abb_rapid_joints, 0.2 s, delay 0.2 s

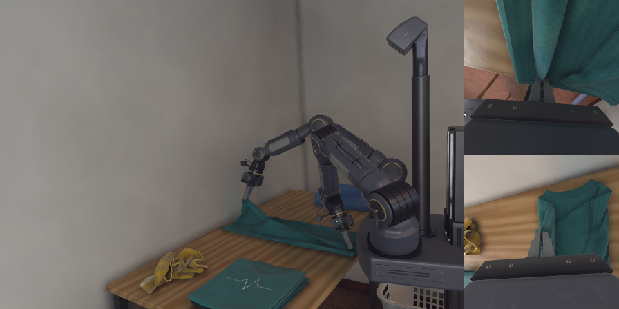R joints -4 53 -19 59 6 45 9, 702 -253 935, 38 11 -92, -29 -93 -23, 4. L joints -49 74 8 91 -11 57 55, 214 -123 785, -37 27 -89, -25 -95 -18, 4. Torso joints 515. Base. Camera 88 1336 1404, 38 -91 -15, -92 -38 -8
T_ROB_R: MoveAbsJ [-4.3,53.1,-18.6,59.2,5.9,45.4,8.6], vmax, fine, tool0;
T_ROB_R: g_MoveTo 4.3;
T_ROB_L: MoveAbsJ [-48.7,74.3,7.9,91.1,-11.3,57.2,55.4], vmax, fine, tool0;
T_ROB_L: g_MoveTo 4.4;
Set_torso [515.2];
Set_base [0.0,0.0,0.0];

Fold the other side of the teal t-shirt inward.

T_ROB_R: MoveAbsJ [-13.3,56.0,-23.0,55.4,0.0,48.8,13.1], vmax, fine, tool0;
T_ROB_R: g_MoveTo 6.6;
T_ROB_L: g_MoveTo 5.7;
Set_base [0.0,-0.2,0.0];
